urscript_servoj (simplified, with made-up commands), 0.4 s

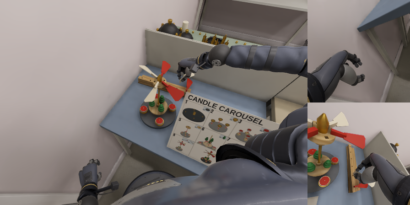R joints 101 79 -118 114 67 -35 31, 507 -329 949, 4 7 -100, 96 29 6, 0, tips 15 37 124, 17 55 126, 7 44 63, -10 42 57, -22 41 51. L joints -36 22 -21 114 -44 -36 64, 309 200 687, 26 2 -97, -96 -8 -26, 30, tips 15 -24 124, 23 -69 125, 7 -69 125, -10 -40 66, -21 -39 60. Torso joints 720. Base. Head -21 55. Camera 116 -27 1420, 53 -21 -82, -36 -93 0
right: servoj([1.7574, 1.3741, -2.0555, 1.9975, 1.1745, -0.6105, 0.5416])
right: rq_move(255)
right: set_thumb([0.015, 0.037, 0.124])
right: set_index([0.017, 0.055, 0.126])
right: set_middle([0.007, 0.044, 0.063])
right: set_ring([-0.010, 0.042, 0.057])
right: set_little([-0.022, 0.041, 0.051])
left: servoj([-0.6301, 0.3808, -0.3718, 1.9866, -0.7670, -0.6255, 1.1237])
left: rq_move(175)
left: set_thumb([0.015, -0.024, 0.124])
left: set_index([0.023, -0.069, 0.125])
left: set_middle([0.007, -0.069, 0.125])
left: set_ring([-0.010, -0.040, 0.066])
left: set_little([-0.021, -0.039, 0.060])
set_torso([0.720])
set_base([0.000, 0.000, 0.0000])
set_head([-0.3717, 0.9662])

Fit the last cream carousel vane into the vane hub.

right: servoj([1.8390, 1.3504, -1.9195, 2.3021, 0.9473, -1.0673, 1.1614])
right: set_thumb([0.016, 0.046, 0.122])
right: set_index([0.018, 0.046, 0.123])
right: set_ring([-0.011, 0.043, 0.056])
right: set_little([-0.021, 0.040, 0.052])
left: servoj([-0.6284, 0.3815, -0.3722, 1.9858, -0.7652, -0.6262, 1.1230])
set_base([0.000, 0.000, 0.0001])
set_head([-0.3691, 0.9662])
